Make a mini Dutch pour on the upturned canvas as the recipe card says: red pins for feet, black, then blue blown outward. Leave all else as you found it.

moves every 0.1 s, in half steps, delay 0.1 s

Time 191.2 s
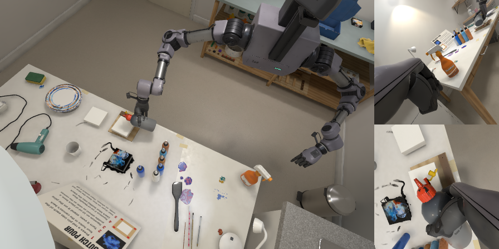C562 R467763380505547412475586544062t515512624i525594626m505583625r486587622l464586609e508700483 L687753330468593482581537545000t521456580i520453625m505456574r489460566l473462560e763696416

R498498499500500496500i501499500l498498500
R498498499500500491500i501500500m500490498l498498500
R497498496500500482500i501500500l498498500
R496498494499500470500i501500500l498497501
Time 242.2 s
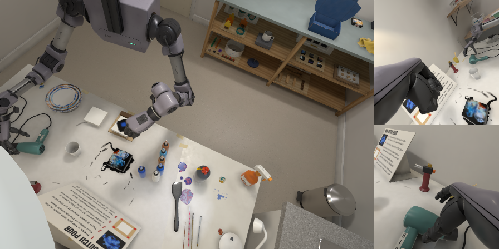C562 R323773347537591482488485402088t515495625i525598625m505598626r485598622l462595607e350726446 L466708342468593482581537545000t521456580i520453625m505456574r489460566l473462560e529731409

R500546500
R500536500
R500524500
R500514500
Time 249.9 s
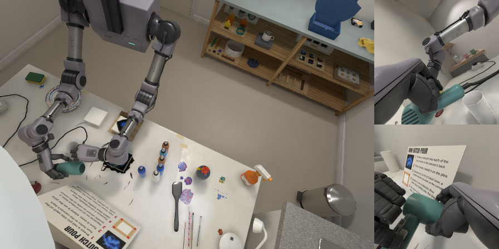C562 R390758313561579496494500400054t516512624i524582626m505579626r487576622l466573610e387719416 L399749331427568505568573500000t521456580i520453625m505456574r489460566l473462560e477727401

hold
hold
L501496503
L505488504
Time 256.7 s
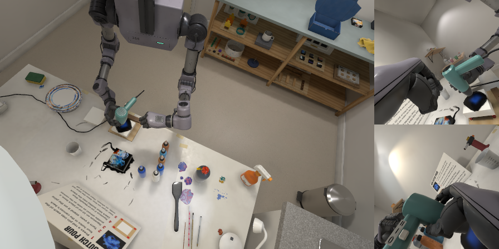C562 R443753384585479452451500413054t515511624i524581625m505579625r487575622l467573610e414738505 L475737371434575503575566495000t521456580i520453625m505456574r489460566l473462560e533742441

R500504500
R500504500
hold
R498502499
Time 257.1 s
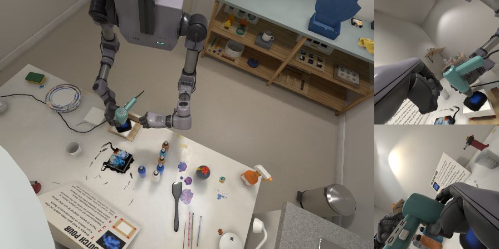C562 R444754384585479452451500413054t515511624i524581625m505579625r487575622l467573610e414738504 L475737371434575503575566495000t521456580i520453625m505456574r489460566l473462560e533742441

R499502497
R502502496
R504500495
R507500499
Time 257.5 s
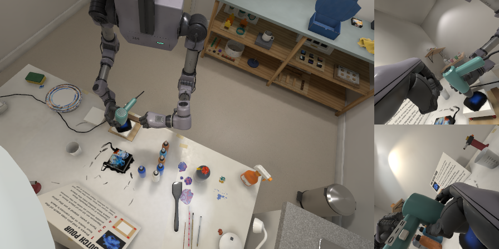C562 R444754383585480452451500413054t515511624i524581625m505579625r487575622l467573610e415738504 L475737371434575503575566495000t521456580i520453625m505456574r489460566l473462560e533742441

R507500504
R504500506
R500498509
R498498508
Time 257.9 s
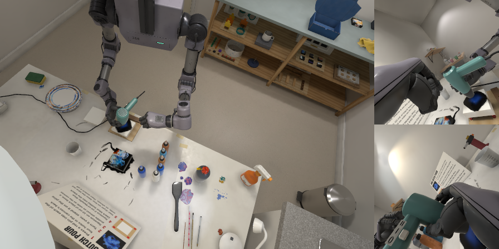C562 R445754385585480452451500413054t515511624i524581625m505579625r487575622l467573610e416738505 L475737371434575503575566495000t521456580i520453625m505456574r489460566l473462560e533742441

R495500506
R493500505
R490500502
R489498499t505536491i499483497r500495499l499500500
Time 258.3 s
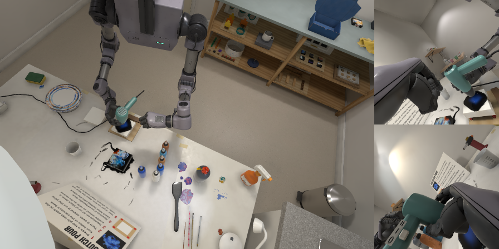C562 R443754386585480452451500413054t515511624i524581625m505579625r487575622l467573610e413737506 L475737371434575503575566495000t521456580i520453625m505456574r489460566l473462560e533742441

R491498496
R492500494
R495500493
R495498491
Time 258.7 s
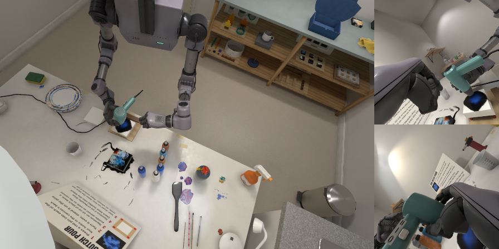C562 R441754385585479452451500413054t515512624i524582625m505579625r487575622l466573610e411737505 L475737371434575503575566495000t521456580i520453625m505456574r489460566l473462560e533742441

R499498488
R501500489
R503500490
R504498491
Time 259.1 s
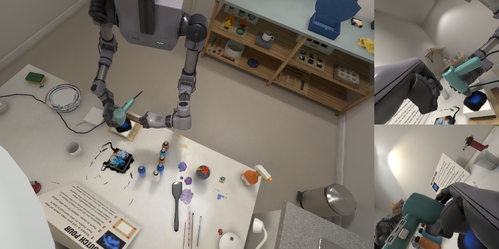C562 R441754382585479452451500413054t516512624i524582625m505579625r487575622l466573610e412738503 L475737371434575503575566495000t521456580i520453625m505456574r489460566l473462560e533742441

R506498492
hold
hold
R500500500
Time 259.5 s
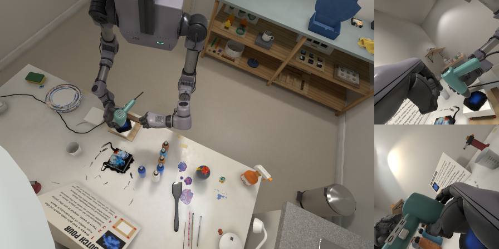C562 R442754381585479452451500413054t516512624i524582625m505579625r487575622l466573610e413739502 L475737371434575503575566495000t521456580i520453625m505456574r489460566l473462560e533742441

hold
hold
R504498497
R508498497
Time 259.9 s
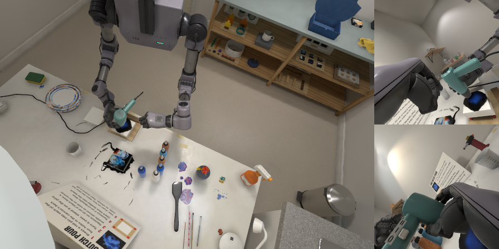C562 R443754381585480452451500413054t516512624i524582625m505579625r487575622l466573610e414739502 L475737371434575503575566495000t521456580i520453625m505456574r489460566l473462560e533742441

R510498498
R512500499
R510500503
R509500504
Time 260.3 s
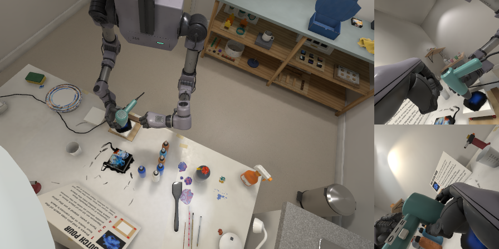C562 R445754381585479452451500413054t516512624i524582625m505579625r487575622l466573610e417739502 L475737371434575503575566495000t521456580i520453625m505456574r489460566l473462560e533742441

R508498506t504536492i499482498r500495499l500499500
R508498506
R505500507
R504500511
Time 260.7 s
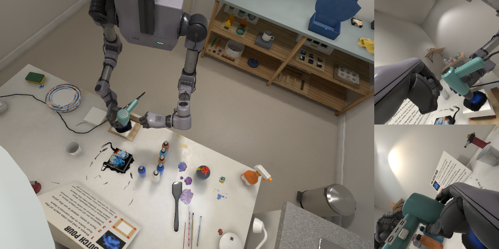C562 R447754383585480452451500413054t515512624i524582625m505579625r487575622l467573610e418739503 L475737371434575503575566495000t521456580i520453625m505456574r489460566l473462560e533742441

R501500512
R499500511
R498498508
R496498509
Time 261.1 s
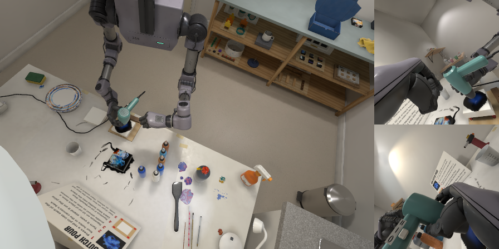C562 R447754385585480452451500413054t515511624i524582625m505579625r487575622l467573610e418738505 L475737371434575503575566495000t521456580i520453625m505456574r489460566l473462560e533742441

R494500508
R492500507
R493500505
R491498505
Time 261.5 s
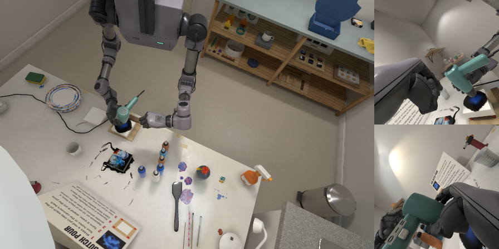C562 R445754387585480452451500413054t515511624i524582625m505579625r487575622l467573610e415737507 L475737371434575503575566495000t521456580i520453625m505456574r489460566l473462560e533742441

R489498504
R488498501
R489500499
R490500497
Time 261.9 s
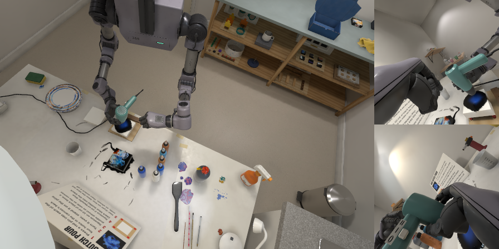C562 R443754387585480452451500413054t515511624i524582625m505579625r487575622l467573610e412737507 L475737371434575503575566495000t521456580i520453625m505456574r489460566l473462560e533742441

R491500496
R492498494
R492498494
R493500492
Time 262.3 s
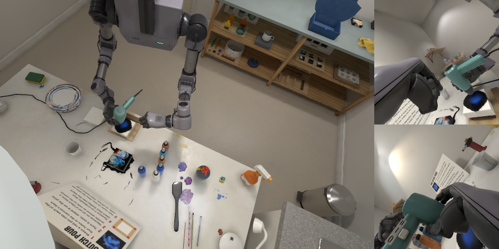C562 R441754386585479452451500413054t515511624i524582625m505579625r487575622l467573610e410737506 L475737371434575503575566495000t521456580i520453625m505456574r489460566l473462560e533742441

R494500490
R496498489i500482497r500495499
R496498489t503536492i500482497r500495499
R498500490i500482497r499495499
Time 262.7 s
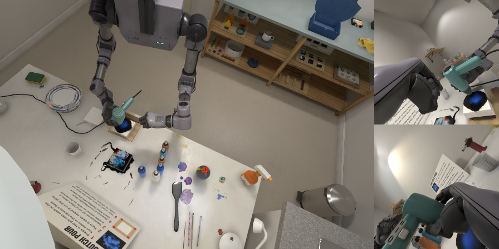C562 R440754384585479452451500413054t515511624i524581625m505579625r487575622l467573610e409737504 L475737371434575503575566495000t521456580i520453625m505456574r489460566l473462560e533742441

R501500489i500482498r499495499
R501498489t504536492i500483498r499495499
R503498490t505536492i500483498r499495499
R503500490i500483497r499495499
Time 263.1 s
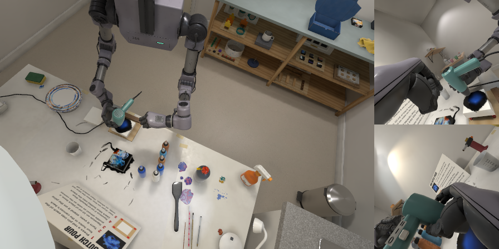C562 R440754382585479452451500413054t515511624i524581625m505579625r487575622l467573610e410738502 L475737371434575503575566495000t521456580i520453625m505456574r489460566l473462560e533742441

R505500489i500483497r499495499
R507498490i500483497r499495499
R508492493i500483498r499495499
R509484495i500483498r499495499
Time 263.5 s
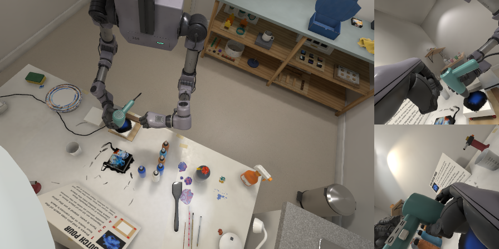C562 R441753380585479452451500413054t515511624i524581625m505579625r487575622l467573610e412739501 L475737371434575503575566495000t521456580i520453625m505456574r489460566l473462560e533742441

R511468501i500483498r499495499
R512450503i500482497r499495499
R512438508i500482497r499495499
R506430510i500482497r499495499
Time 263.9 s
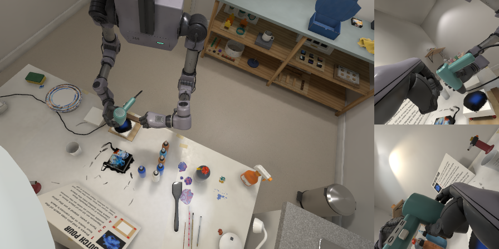C562 R444744380585480452451500413054t515511624i524581625m505579625r487575622l467573610e418738504 L475737371434575503575566495000t521456580i520453625m505456574r489460566l473462560e533742441

R494428513i500483498r499495499
R482432514i500483498r499495499
R479444512i500483498r499495499l499500500
R482462509i500482497r499495499
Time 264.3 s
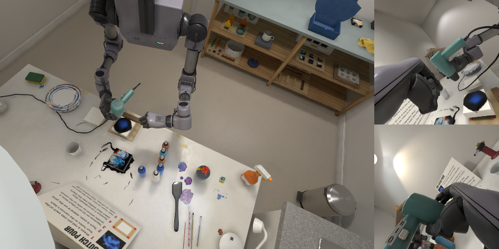C562 R441730383585480452451500413054t515511624i524582625m505579625r487575622l466573610e418736509 L475737371434575503575566495000t521456580i520453625m505456574r489460566l473462560e533742441

R491480505i500482497r499495499
Ri500482498r499495499l500499500
Ri500483498r499495499
Ri500483498r499495499
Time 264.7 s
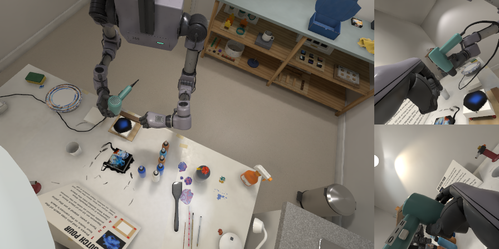C562 R440727384585480452451500413054t515511624i524582625m505579625r487575622l466573609e416736510 L475737371434575503575566495000t521456580i520453625m505456574r489460566l473462560e533742441

Ri500482497r499495499
Ri500482497r499495499
Ri500482497r499495499
R498500499i500483498r499495499
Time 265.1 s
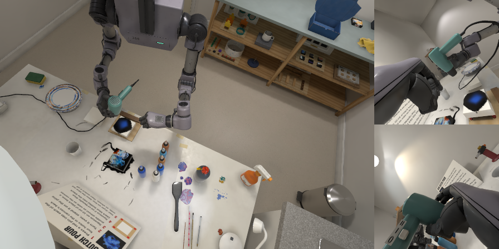C562 R440727384585480452451500413054t515511624i524581625m505579625r487575622l466573609e416736510 L475737371434575503575566495000t521456580i520453625m505456574r489460566l473462560e533742441

Ri500483498r499495499
Ri500483498r499495499
R500500500i500482497r499495499
Ri500482497r499495499
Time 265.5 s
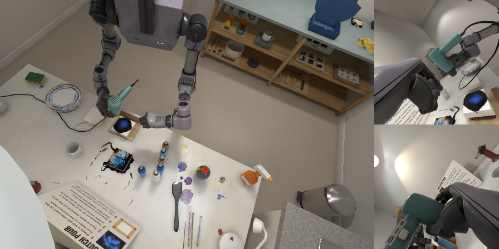C562 R439727384585480452451500413054t515511624i524582625m505579625r487575622l466573609e416736510 L475737371434575503575566495000t521456580i520453625m505456574r489460566l473462560e533742441

R504506500i500482497r499495499
R513514500i500483498r499495499
R525528499i500483498r499495499
R538544499i500483498r499495499
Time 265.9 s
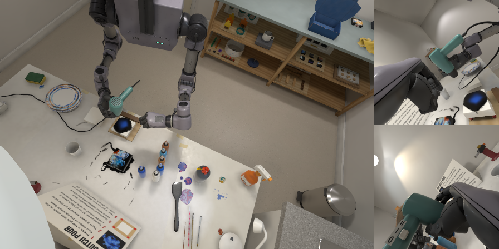C562 R442731384585479452451500413054t515511624i524582625m505579625r487575622l466573609e420736509 L475737371434575503575566495000t521456580i520453625m505456574r489460566l473462560e533742441

R538556501i500482497r499495499
R526560502i500482497r499495499
R511560501i500482497r499495499
R499556502i500483498r499495499
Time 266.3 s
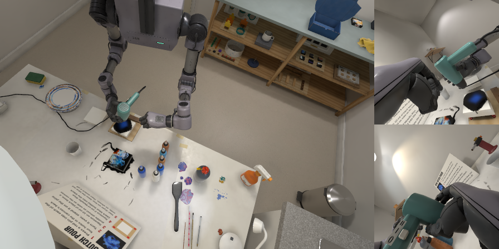C562 R449744384585479452451500413054t515511624i524581625m505579625r487575622l466573609e425737507 L475737371434575503575566495000t521456580i520453625m505456574r489460566l473462560e533742441

R494546504i500483498r499495499
R494538504i500483498r499495499
R496526503i500482498r499495499
R497518501i500482497r499495499
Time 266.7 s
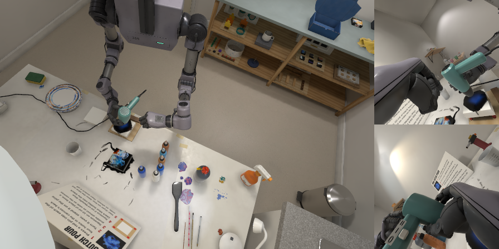C562 R448752384585479452451500413054t515511624i524582625m505579625r487575622l466573609e420738506 L475737371434575503575566495000t521456580i520453625m505456574r489460566l473462560e533742441

R499512502i500482497r499495499
R499508502i500482497r499495499
R502506501i500483498r499495499
R502502501i500483498m500489499r499495499l499500500
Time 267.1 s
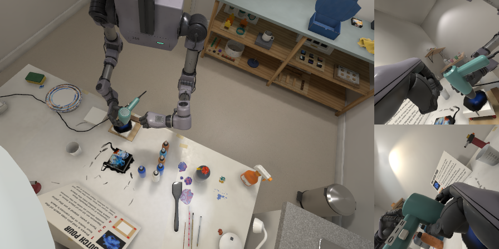C562 R447754385585479452451500413054t515511624i524581625m505579625r487575622l466573609e419738505 L475737371434575503575566495000t521456580i520453625m505456574r489460566l473462560e533742441

R501500503i500483498r499495499
Ri500482497r499495499l499499500
R499500502i500482497r499495499l500499500
R497500501i500482498r499495499
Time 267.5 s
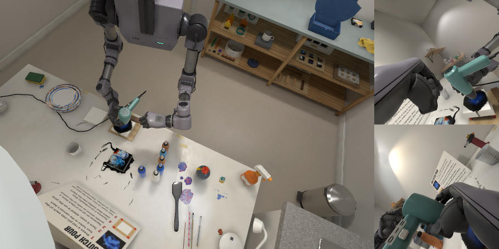C562 R448755385585479452451500413054t515511624i524581625m505579626r487575622l466573609e419738505 L475737371434575503575566495000t521456580i520453625m505456574r489460566l473462560e533742441

Ri500482498m500489498r499495499l499499500
R497500501i500482498r499495499l499499500
R497498501t505536492i500482497r499495499l499499500
R496498498i500482497r499495499l499499500
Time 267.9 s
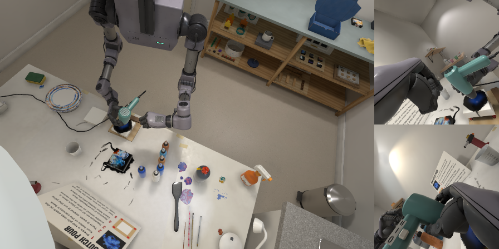C562 R447755385585480452451500413054t515511624i524582626m505579626r487575622l466573609e418738506 L475737371434575503575566495000t521456580i520453625m505456574r489460566l473462560e533742441

Ri500482497r499495499l499500500
R497500496i500482497r499495499l499500500
R497500496i500482497r499495499l499500500
Ri500482497r499495499l500499500
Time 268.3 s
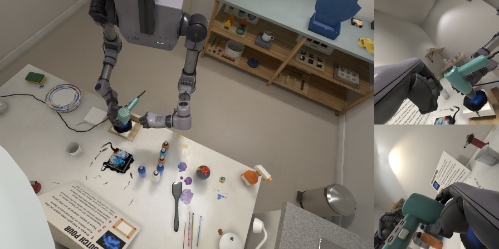C562 R446755385585480452451500413054t516511624i524582626m505579626r487575622l466573609e418738505 L475737371434575503575566495000t521456580i520453625m505456574r489460566l473462560e533742441

R499498497i500482497r499495499
R500498496i500482498r499495499
R501498494i500482498r499495499
Ri500482497r499495499
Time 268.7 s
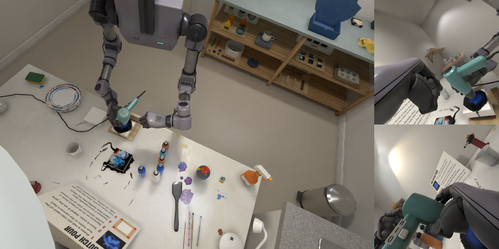C562 R446754384585480452451500413054t516512624i524582626m505579626r487575622l467573609e418738504 L475737371434575503575566495000t521456580i520453625m505456574r489460566l473462560e533742441

R502500496t504536492i500482497r499495499
R504500497i500482497r499495499
R504500495i500482497r499495499
R504498497i500482497m500488497r499495499
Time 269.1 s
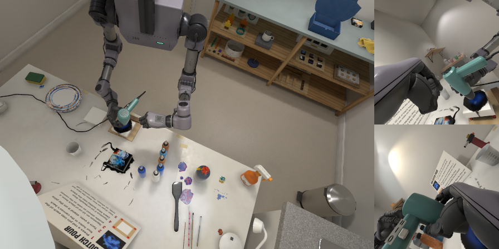C562 R447755383585479452451500413054t516511624i524582625m505579626r487575622l467573609e419739504 L475737371434575503575566495000t521456580i520453625m505456574r489460566l473462560e533742441

R504498500i500482497r499495499
R506500501i500482498r499495499
R506500501i500483498m500489498r499495499
R505500503i500483498r499495499
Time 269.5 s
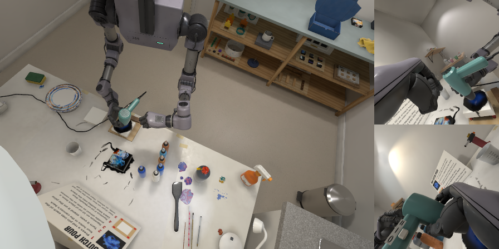C562 R448755383585479452451500413054t516511624i524582626m505578626r487575622l467573609e420739504 L475737371434575503575566495000t521456580i520453625m505456574r489460566l473462560e533742441

Ri500482497r499495499
R503498504i500482497r499495499
R503498504t503536492i500482497r499495499
R502500505i500483498r499495499
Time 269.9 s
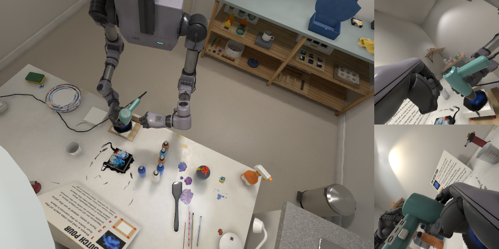C562 R449755384585480452451500413054t515511624i524581625m505579626r487575622l467573609e421738505 L475737371434575503575566495000t521456580i520453625m505456574r489460566l473462560e533742441

R501500507i500483498r499495499
R499500506t504536492i500483498r499495499
R497498505i500483498r499495499
R496498505i500483498r499495499
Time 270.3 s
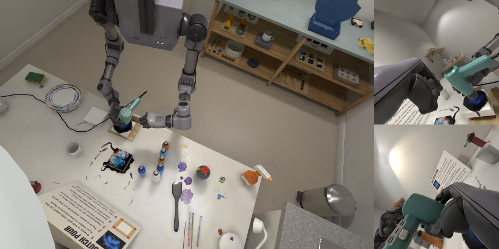C562 R449755386585480452451500413054t515511624i524582626m505579626r487575622l467573609e421738506 L475737371434575503575566495000t521456580i520453625m505456574r489460566l473462560e533742441

R496500505i500483497r499495499
Ri500483497r499495499
Ri500483497r499495499
Rt505536492i500483498r499495499
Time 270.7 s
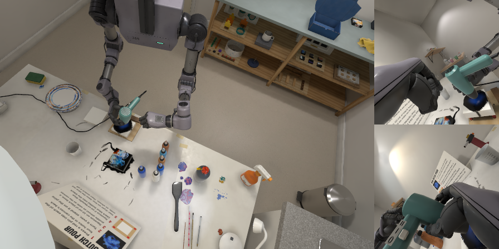C562 R448755386585480452451500413054t515511624i524581625m505579626r487575622l467573609e420738506 L475737371434575503575566495000t521456580i520453625m505456574r489460566l473462560e533742441

Ri500483498r499495499
R500498500i500483498r499495499
R497498501i500482498r499495499
R495498502i500482498r499495499
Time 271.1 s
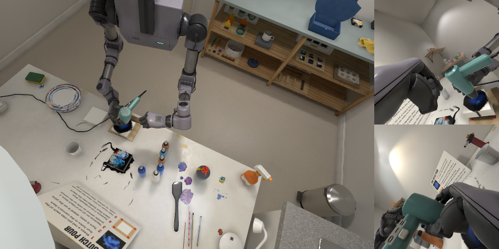C562 R448755386585479452451500413054t516511624i524582626m505579626r487575622l467573609e419738506 L475737371434575503575566495000t521456580i520453625m505456574r489460566l473462560e533742441

R493500501i500482497r499495499
R493500501i500482497r499495499
R492498498i500483497r499495499
R493498496i500483497r499495499
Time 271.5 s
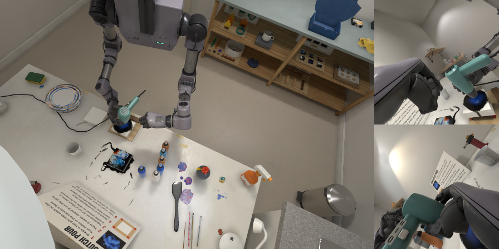C562 R446755386585480452451500413054t515511624i524581625m505579626r487575622l467573609e417737506 L475737371434575503575566495000t521456580i520453625m505456574r489460566l473462560e533742441

R494500495i500483498r499495499
R496500494t504536492i500483498r499495499
R496500494i500483498r499495499
R497500492i500482497r499495499
